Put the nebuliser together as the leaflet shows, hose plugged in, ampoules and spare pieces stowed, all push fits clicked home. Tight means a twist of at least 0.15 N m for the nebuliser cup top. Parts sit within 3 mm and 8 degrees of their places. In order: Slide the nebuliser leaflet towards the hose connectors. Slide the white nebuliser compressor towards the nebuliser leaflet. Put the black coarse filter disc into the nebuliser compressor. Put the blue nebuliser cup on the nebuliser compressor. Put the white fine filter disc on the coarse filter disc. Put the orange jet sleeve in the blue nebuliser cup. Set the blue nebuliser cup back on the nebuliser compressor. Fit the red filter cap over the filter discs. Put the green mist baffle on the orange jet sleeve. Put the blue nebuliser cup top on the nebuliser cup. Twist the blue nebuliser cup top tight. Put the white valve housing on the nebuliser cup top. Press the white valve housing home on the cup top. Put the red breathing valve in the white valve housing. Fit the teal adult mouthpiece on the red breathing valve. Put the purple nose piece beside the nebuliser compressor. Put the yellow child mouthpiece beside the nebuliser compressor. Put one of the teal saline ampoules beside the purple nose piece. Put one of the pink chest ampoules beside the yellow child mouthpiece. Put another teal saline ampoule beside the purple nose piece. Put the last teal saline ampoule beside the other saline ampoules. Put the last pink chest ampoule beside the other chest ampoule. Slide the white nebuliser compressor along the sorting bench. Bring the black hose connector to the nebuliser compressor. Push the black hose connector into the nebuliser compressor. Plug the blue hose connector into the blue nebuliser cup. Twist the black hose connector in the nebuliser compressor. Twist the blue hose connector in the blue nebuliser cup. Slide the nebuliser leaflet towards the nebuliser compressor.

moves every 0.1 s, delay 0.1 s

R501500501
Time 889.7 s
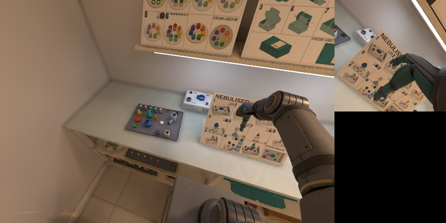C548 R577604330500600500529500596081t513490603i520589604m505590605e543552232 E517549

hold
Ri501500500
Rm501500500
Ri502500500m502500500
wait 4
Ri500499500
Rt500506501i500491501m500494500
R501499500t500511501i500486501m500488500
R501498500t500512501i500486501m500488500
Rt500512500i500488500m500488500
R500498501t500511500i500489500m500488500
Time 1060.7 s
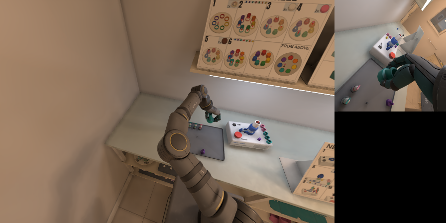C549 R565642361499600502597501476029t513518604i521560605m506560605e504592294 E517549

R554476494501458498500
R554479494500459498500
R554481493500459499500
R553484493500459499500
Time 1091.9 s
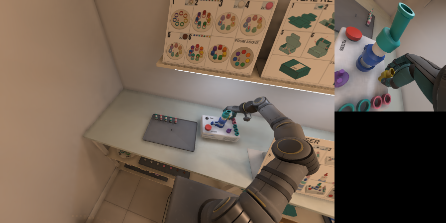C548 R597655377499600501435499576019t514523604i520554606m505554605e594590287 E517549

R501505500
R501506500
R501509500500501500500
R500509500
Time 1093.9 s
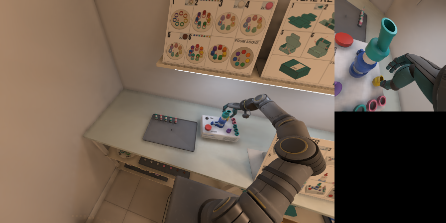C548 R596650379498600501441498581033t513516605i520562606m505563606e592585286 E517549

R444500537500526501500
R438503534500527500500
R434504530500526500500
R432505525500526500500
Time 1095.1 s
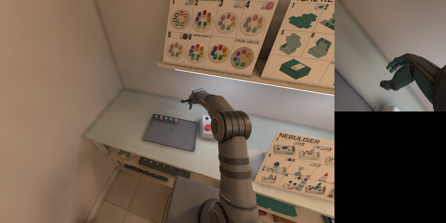C548 R536652399497600500516500599034t513516605i520563606m505563606e541572301 E517549

R429504485500518499500
R432505481500517499500
R436507477500515498500
R446509477500512498500
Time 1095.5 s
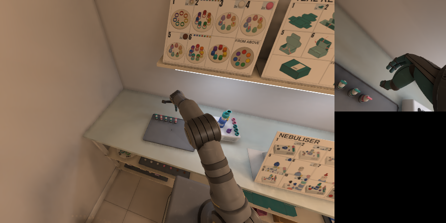C548 R517652395498600500534500594034t513516605i520563606m505563606e525574298 E517549

R457512479500509499500
R473515485499506499500
R486518491
R495514496
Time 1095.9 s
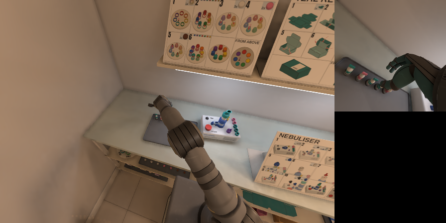C548 R502655388500600500545500589034t513516605i520563606m505563606e515578294 E517549

hold
R501503500
hold
hold
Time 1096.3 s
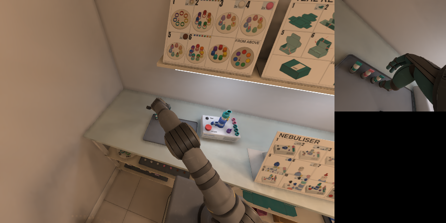C548 R500659387500600500546500589034t513516605i520563606m505563606e513580295 E517549

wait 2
R501503500t500506500i500494500m500494500
R501507501501500501500t501512498i499493499m500494498
R501512501t500503500i500497500m500497500
R501514501t500507499i500495499m500496499
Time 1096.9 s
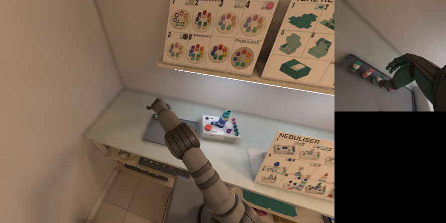C548 R500660387500600500546500589026t513521605i520559606m505559606e513581295 E517549

R501516501t501516495i499490497m500491497
R501515500t500504499i500497499m500497499
R501514500t500495501i500503501m500502501
R501512500
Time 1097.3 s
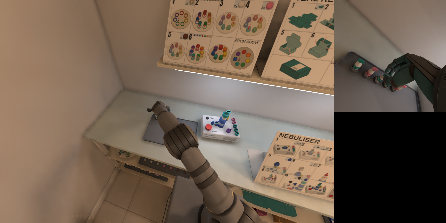C548 R500664388500600500546500589008t513531602i519552604m505553604e513583296 E517549

R501511500
R501508500i500501500
R501506500
hold
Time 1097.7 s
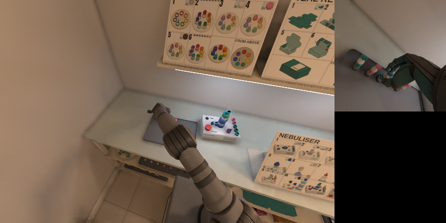C548 R500669388500600500546500589021t513523604i520557606m505557605e512585297 E517549

hold
hold
hold
Rt500505500i500495500m500495500
hold
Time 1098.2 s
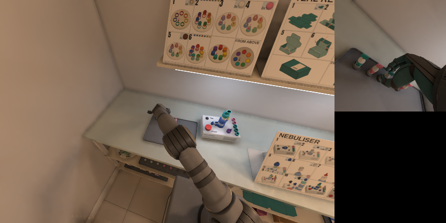C548 R500670388499600500546500589021t513523604i520557605m505557605e512586297 E517549

Ri500495500m500495500
Rt500504500i500495500m500494500
Rt500504500i500495500m500495500
Ri500495500m500494500
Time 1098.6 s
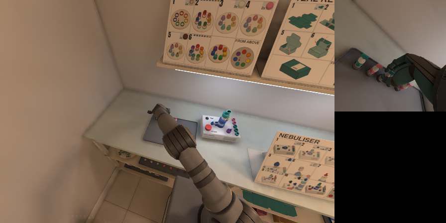C548 R500669388499600500546500589010t513528604i520550606m506550606e512586297 E517549

Rt500501499i500499499m500499499
Rt500506498i499498499m500498498
Rt501510497i499497499m500497498
hold
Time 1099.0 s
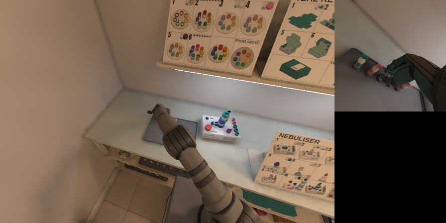C548 R500669388499600500546500589008t513528604i520549605m506549605e512586297 E517549

R501493500t500508498i499496499
R501481500i499495498m499495498
R503466499500501499500
R507451496
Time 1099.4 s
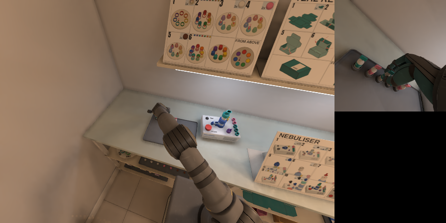C548 R500667388499600501546500589007t513529604i520549605m505548605e512585296 E517549

R515441492499502498500
R523436488499503498500e518458483
R532436485498504498500
R538439482498505498500
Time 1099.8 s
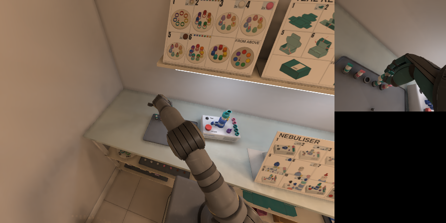C548 R505649385501600500548499588007t513529604i520549605m505548605e515575292 E517549

R544443480498506498500
R549448479498506498500
R554452478498506498500
R558456477498505498500
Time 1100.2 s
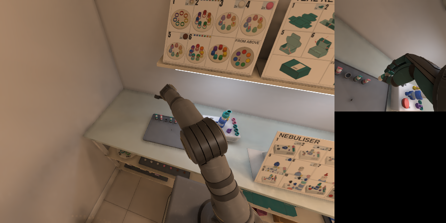C548 R518631380503600499553500585007t513529604i520549605m505548605e523562285 E517549

R561460477499505498500
R563465477499505499500
R565469477499505499500
R567474477499505500500
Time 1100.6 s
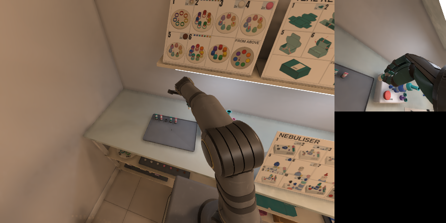C548 R533620373504600498557499582007t513529604i520549605m505548605e528554277 E517549

R569478477499504500500
R571482478500503500500
R572487479
R572492480500501501500
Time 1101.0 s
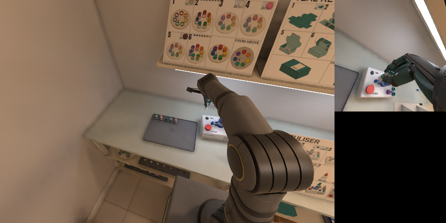C548 R555613366504600497561500579007t513529604i520549605m505548605e537548269 E517549

R573498481500500501500
R573504482501499501500
R572512484501497501500
R571520486501496502500i500497499m500497499
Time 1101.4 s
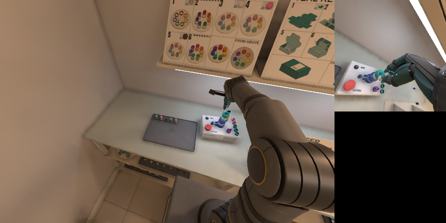C548 R577613360503600497561500580007t513529604i520549605m505548605e544546265 E517549

R567529488501494502500
R562539492502492502500
R553548495502490501500
R543556498502489501500
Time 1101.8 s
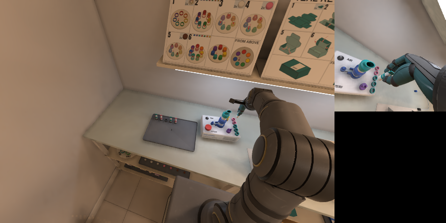C548 R597622356500600499555501584007t513529604i520549605m505548606e548548269 E517549

R531559500501490500500
R519556501501492500500
R509548502
R503538501500497500500
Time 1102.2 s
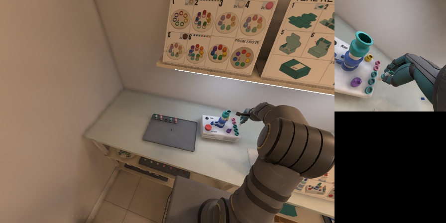C548 R607640356500600500546500589007t513529604i520549605m505548606e557552277 E517549

R501527500
R500515500
R500507500
hold
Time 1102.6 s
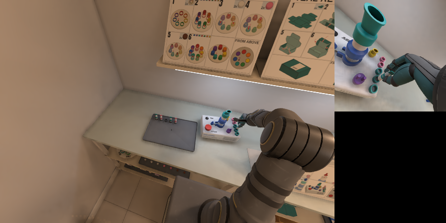C548 R607648356500600499544500590007t513529604i520549605m505548606e562555280 E517549

hold
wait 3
R501501500501500500500
R501503500502499499500
R501505500503499499500
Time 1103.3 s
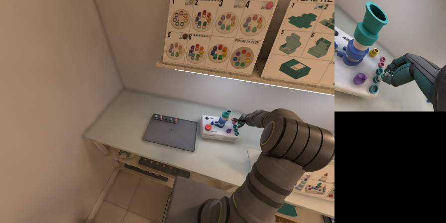C548 R607649357500600500544500590007t513529604i520549605m505548606e562555280 E517549

R500506500504499499500
R500506500
R500507500
R500507500
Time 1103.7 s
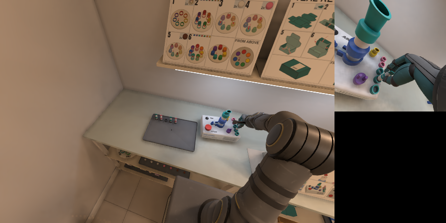C548 R607650357501600503543497590007t513529604i520549605m505548606e565555279 E517549

R500508500
R500508500
R501509500
R500507500
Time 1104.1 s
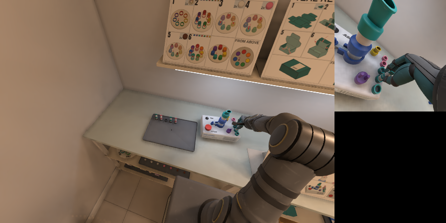C548 R607653357501600504543496590007t513529604i520549605m505548606e567556279 E517549

hold
Rt501508497i499496498
hold
hold
